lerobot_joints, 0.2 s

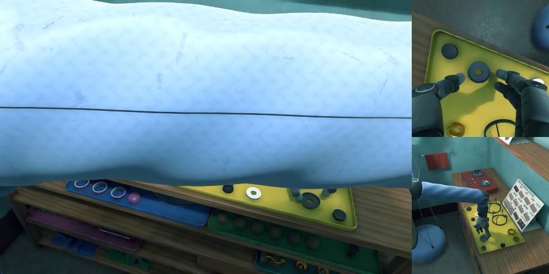R joints 99 74 -122 91 -67 2 -4, 647 -703 59, 0 1 -100, -35 94 1, 63, tips 0 -44 176, 15 42 178, -15 42 178. Torso joints 758. Base. Camera 13 -562 677, 75 24 -61, 33 -94 5
{"j1.pos": 98.6, "j2.pos": 74.0, "j3.pos": -121.6, "j4.pos": 90.8, "j5.pos": -66.5, "j6.pos": 2.1, "j7.pos": -4.1, "grip.pos": 42, "thumb_x.pos": 0.0, "thumb_y.pos": -43.8, "thumb_z.pos": 176.5, "index_x.pos": 15.2, "index_y.pos": 41.9, "index_z.pos": 177.9, "middle_x.pos": -15.2, "middle_y.pos": 42.4, "middle_z.pos": 177.9, "t1.pos": 757.7, "forward.pos": 0.0, "left.pos": 0.0, "turn_left.pos": 0.0}

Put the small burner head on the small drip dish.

{"j1.pos": 97.6, "j2.pos": 74.0, "j3.pos": -121.3, "j4.pos": 89.9, "j5.pos": -65.9, "j6.pos": 2.1, "j7.pos": -4.9, "grip.pos": 42, "thumb_x.pos": 0.0, "thumb_y.pos": -44.0, "thumb_z.pos": 176.5, "index_x.pos": 15.2, "index_y.pos": 41.8, "index_z.pos": 178.3, "middle_x.pos": -15.2, "middle_y.pos": 42.1, "middle_z.pos": 177.9, "t1.pos": 750.7, "forward.pos": 0.0, "left.pos": 0.0, "turn_left.pos": 0.0}
